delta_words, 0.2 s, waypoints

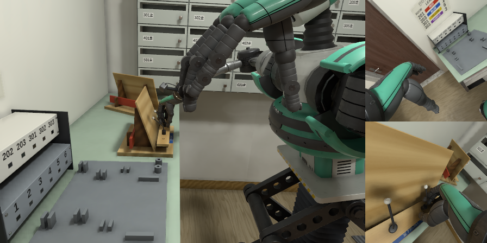R -58 357 1018, -9 100 -2, -59 -4 80, 30, tips 15 23 124, 21 68 125, 4 68 125, -13 66 122, -27 67 109. L 71 68 286, 1 100 0, 100 -1 -1, 96, tips 15 12 123, 21 -106 124, 4 -106 125, -13 -107 122, -28 -104 102. Base. Camera 423, 2 32 95, 100 -5 0

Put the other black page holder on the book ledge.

R up 25 tipaway 0 open 2t499500500i500501500m500501500r500503500l500504500 L left 1 tipaway 0 B501500500
